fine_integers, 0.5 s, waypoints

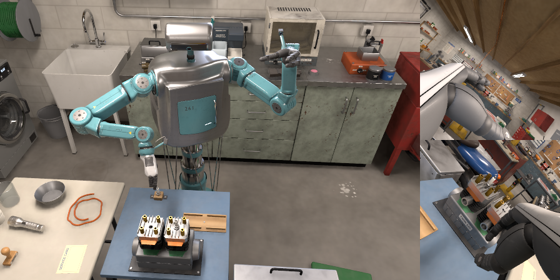R 389 -294 998, 1 0 -100, 98 -18 1, 16, tips 15 25 124, 15 68 125, 6 43 74. L 512 152 1552, 27 -96 5, -92 -27 -27, 96, tips 15 12 123, 21 -106 124, 4 -106 125. Base. Camera 1383 -418 2015, -73 28 -62, 36 93 0
38876,-29417,99824,24061,20090,41,1569,1547,2511,12383,1533,6816,12515,631,4343,7432,51164,15155,155216,12595,-12534,16324,9600,1514,1194,12311,2122,-10561,12426,408,-10615,12531,0,0,0

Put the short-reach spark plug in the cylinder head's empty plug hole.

35213,-28629,97195,24260,19932,-45,1582,1562,2491,12386,1512,6866,12514,629,4335,7390,51183,15151,155210,12604,-12529,16326,9600,1513,1192,12312,2123,-10560,12426,409,-10613,12531,-12,4,-1
